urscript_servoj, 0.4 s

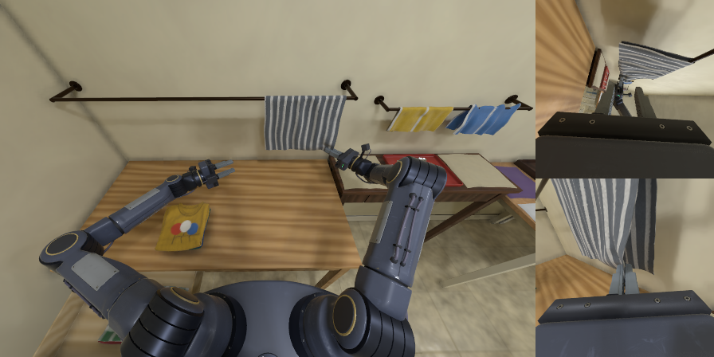R joints 19 58 -15 66 98 71 -131, 707 -285 1051, 72 69 -4, 69 -72 -6, 2. L joints 63 75 71 94 9 29 -7, 592 158 1056, 52 -85 -4, 15 4 99, 33. Torso joints 586. Base. Head 0 49. Camera 52 0 1597, 66 0 -75, 0 -100 0
servoj([0.3398, 1.0158, -0.2632, 1.1521, 1.7077, 1.2406, -2.2825]) # right
rq_move(250) # right
servoj([1.0993, 1.3142, 1.2449, 1.6378, 0.1504, 0.5022, -0.1246]) # left
rq_move(178) # left
set_torso([0.586])
set_base([0.000, 0.000, 0.0000])
set_head([0.0002, 0.8512])

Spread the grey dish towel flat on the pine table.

servoj([0.3447, 0.9783, -0.2701, 1.2059, 1.6823, 1.2616, -2.2741]) # right
rq_move(255) # right
set_base([0.000, 0.000, -0.0001])
set_head([-0.0019, 0.8506])
